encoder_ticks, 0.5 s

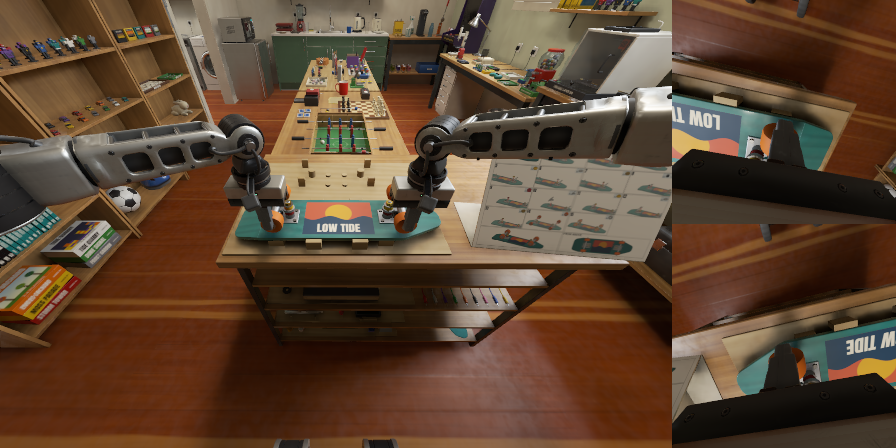R joints 103 34 -117 90 -79 70 -128, 489 -171 102, 1 0 -100, 1 100 0, 0. L joints 87 35 -93 88 -93 85 -127, 493 160 102, 1 0 -100, 1 100 0, 0. Torso joints 458. Base. Head 0 45. Camera 120 1 474, 71 0 -71, 0 -100 0
3220,2435,718,3072,1150,2849,592,0,3035,2447,989,3049,993,3012,600,0,458,0,0,2048,2047,2560

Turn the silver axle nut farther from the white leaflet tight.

3225,2439,722,3074,1153,2859,590,0,3038,2444,993,3050,997,3018,602,0,458,0,0,2048,2045,2559
